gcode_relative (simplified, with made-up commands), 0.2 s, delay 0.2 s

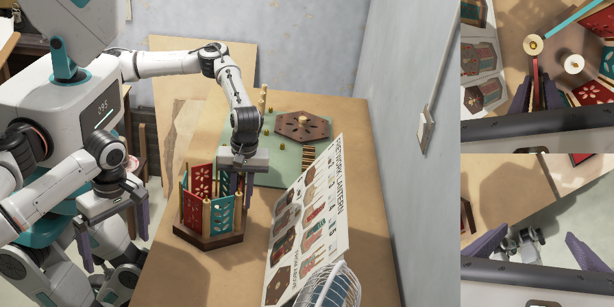R 319 -299 148, 0 0 -100, -50 -87 0, 128. L 508 39 61, 0 0 -100, -97 -24 0, 26. Base. Camera 735 -1008 948, -20 80 -56, 96 27 4

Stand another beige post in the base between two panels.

T2 G91 G1 X0.4 Y-0.1 Z16.8
